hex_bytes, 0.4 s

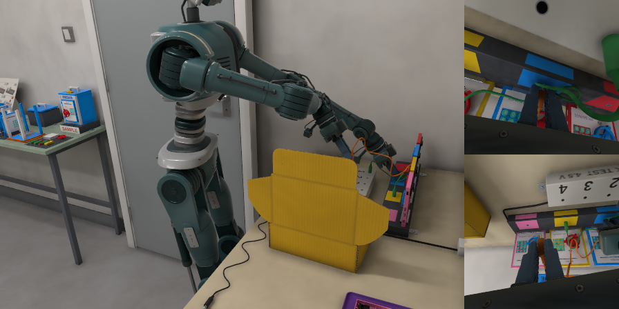R 352 497 1154, 49 79 -36, 43 14 89, 10. L 560 626 1248, 57 80 -19, 31 1 95, 11. Base. Camera 676, -2 38 93, 100 6 0

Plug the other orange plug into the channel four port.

800800800800800800FFF8218087FE7F472F800FF0800800800
